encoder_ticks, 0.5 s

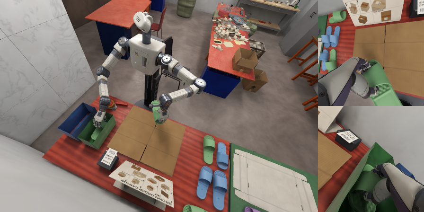R joints 53 16 -69 69 20 -53 52, 694 -43 102, 14 2 -99, 98 14 14, 50, tips 16 16 124, 21 83 125, 4 79 125, -13 84 121, -28 80 110. L joints 67 78 -67 111 82 -92 80, 435 378 273, -37 -40 -84, -57 -62 54, 51, tips 15 -14 124, 22 -81 125, 4 -79 125, -13 -85 122, -27 -77 109. Torso joints 790. Base. Camera 940 547 1141, -55 -20 -81, -48 87 11
2653,2227,1268,2830,2272,1440,2642,50,16,16,124,21,83,125,4,79,125,-13,84,121,-28,80,110,2806,2936,1291,3314,2977,1007,2953,51,15,-14,124,22,-81,125,4,-79,125,-13,-85,122,-27,-77,109,790,0,0,2048

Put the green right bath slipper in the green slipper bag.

2628,2206,1261,2771,2241,1494,2655,37,15,20,123,21,80,125,4,81,124,-13,82,122,-27,79,110,2806,2936,1291,3314,2978,1007,2953,35,15,-23,123,22,-75,125,4,-79,125,-13,-82,122,-27,-77,109,790,0,0,2048
